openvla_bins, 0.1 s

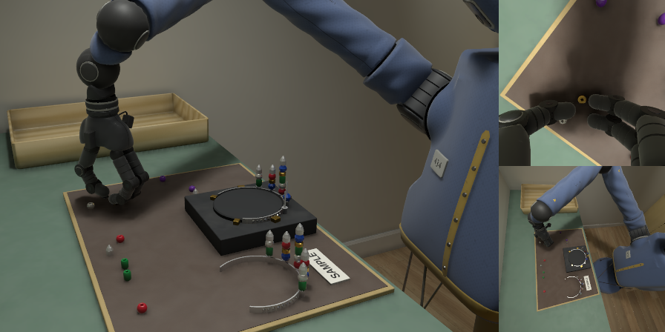R -277 65 1057, 0 93 37, 89 17 -42, 17, tips 0 -21 158, 15 19 160, -15 19 160. Base. Camera 1262, 0 -93 -37

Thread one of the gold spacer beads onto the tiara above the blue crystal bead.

128 130 129 128 128 128 29 128 128 128 128 128 128 128 128 128 128 128 128
